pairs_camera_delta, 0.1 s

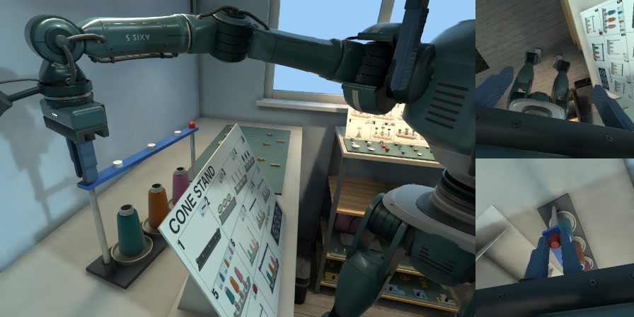R -260 23 468, -3 90 44, -80 -29 53, 17. L 210 -64 242, -3 91 42, -67 -33 67, 110. Base. Camera 1295, 3 -91 -42

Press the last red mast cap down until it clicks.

R: position x=+0 y=+0 z=+0 grip=-17 | L: position x=+0 y=+0 z=+0 | base forward=+0 left=+0 turn_left=+0.0
